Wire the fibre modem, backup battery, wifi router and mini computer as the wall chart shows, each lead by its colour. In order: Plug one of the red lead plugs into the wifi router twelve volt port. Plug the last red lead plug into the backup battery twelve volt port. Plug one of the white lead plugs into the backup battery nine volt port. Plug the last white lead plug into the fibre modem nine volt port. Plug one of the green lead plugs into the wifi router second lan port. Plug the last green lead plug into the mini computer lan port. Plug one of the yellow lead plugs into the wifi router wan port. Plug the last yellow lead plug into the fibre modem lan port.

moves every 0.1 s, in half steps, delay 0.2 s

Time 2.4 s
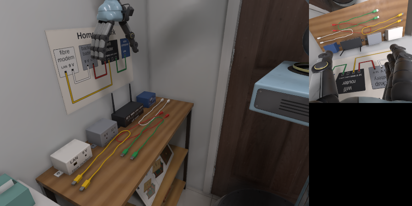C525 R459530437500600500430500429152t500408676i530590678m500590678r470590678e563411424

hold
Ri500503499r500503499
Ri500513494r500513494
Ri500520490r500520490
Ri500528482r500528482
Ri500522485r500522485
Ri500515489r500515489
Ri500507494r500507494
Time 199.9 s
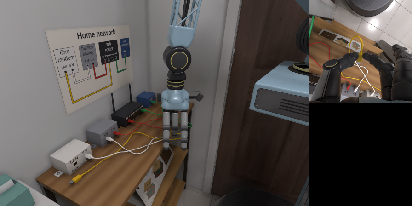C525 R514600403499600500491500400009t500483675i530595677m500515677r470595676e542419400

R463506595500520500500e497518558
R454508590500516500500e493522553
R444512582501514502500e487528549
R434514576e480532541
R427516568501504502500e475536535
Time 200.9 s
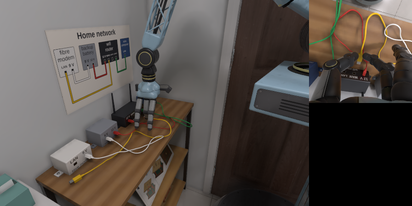C525 R488606443500600500470500405009t500483675i530595677m500515677r470595676e536432426

R468518518
R484510509
R494504502
hold
hold
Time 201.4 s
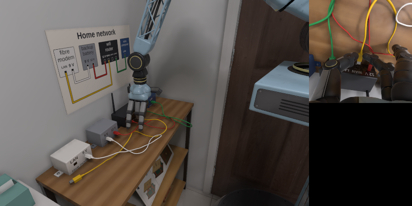C525 R479611448499600501470501405009t500483675i530595677m500515677r470595676e531440430

hold
R500500500t500514494i500510495r500510495
hold
Ri500510495r500510495
Ri500509494r500509494
Ri500509494r500509494
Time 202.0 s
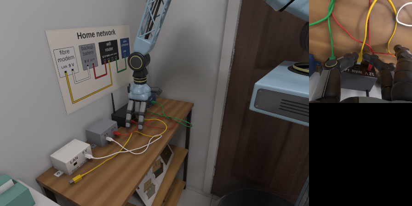C525 R479611448499600501470501405009t500483675i530601673m500515677r470602673e531440430

Ri500509494r500509494
Ri500509494r500509494
Ri500509493r500509493
hold
hold
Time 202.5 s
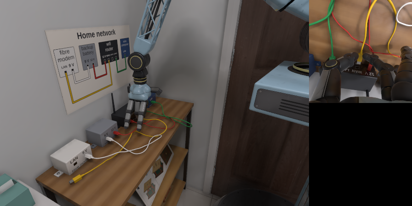C525 R479611448499600501470501405009t500483675i530614665m500515677r470616665e531440430

R491500505500504500500
R481500509500506500500
R479500510
R485500507
R490500506
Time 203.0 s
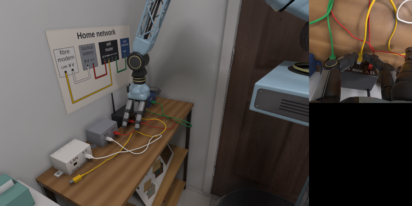C525 R477611449499600501468501405009t500483675i530621660m500515677r470621660e531440430

R491500505
R493500504
R494500502
hold
hold
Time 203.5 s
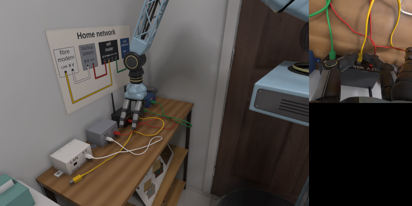C525 R474611450499600501467501406009t500483675i530621660m500515677r470622660e530442431

hold
R494500502
R491500505
R488500505500502500500
R488500505
hold
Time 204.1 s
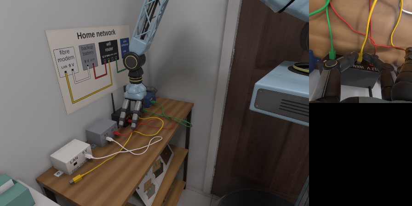C525 R474611451499600501467501406009t500483675i530621660m500515677r470622660e530442431

hold
R497498503
R498498501
R498500501
hold
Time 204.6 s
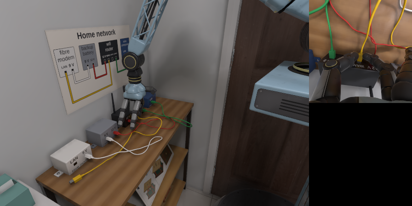C525 R473611451500600501466501406009t500483675i530621660m500516677r470622660e529443431

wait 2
Rt500507497i500502498m500489496r500502498
Rt500499500i500499500m500499500r500499500
Ri500500501m500501500r500500501
hold
R504500499498500501500t500499500m500501500
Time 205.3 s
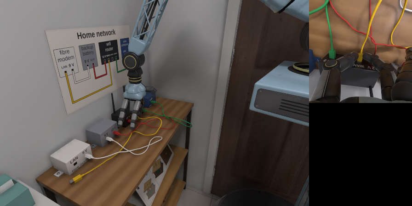C525 R473611451499600501466501406010t500482675i530621659m500516677r470622659e529443431

R513502491496502501500i500501499
R519504489493504501500i500503497
R519510491491506502500
R510508496491504502500m500499500
R506506498t500499500i500505496m500501500r500502499
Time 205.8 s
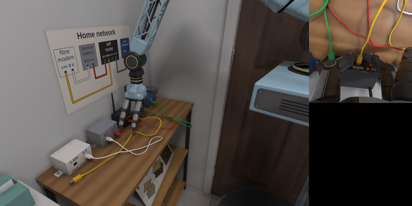C525 R475611450499600499465498406014t500481675i530621661m500518678r470621660e531442433

Rr500502498
Rt500498500r500502498
Ri500501499r500502498
hold
hold
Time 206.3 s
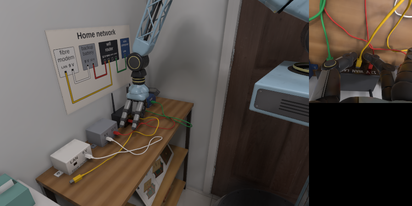C525 R476613449498600495464495407015t500480675i530624657m500519678r470623658e532443437

hold
Rt500503500m500497500
Rt500504500m500496500
hold
Rt500504500m500496500
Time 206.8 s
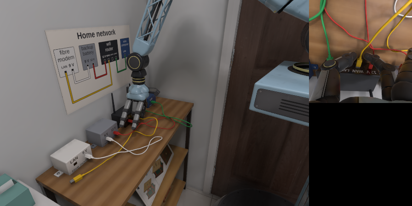C525 R476613449498600495464495407016t500479675i530625657m500518678r470624657e532443437

Rt500504500m500496500
Rt500504500m500496500
Rt500504500m500496500
Rt500501500m500501500
Rt500506498i500498502m500490496r500498502
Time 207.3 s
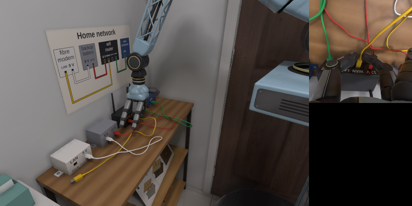C525 R476613449498600495464495407005t500485676i530625657m500513678r470624657e532443437

Rt500513495i500494505m500480491r500493506
Rt500516493i500493506m500475488
Ri500493506r500492506
R496498501t500512495i500492506m500481492r500492506
R491496502i500492506r500492506
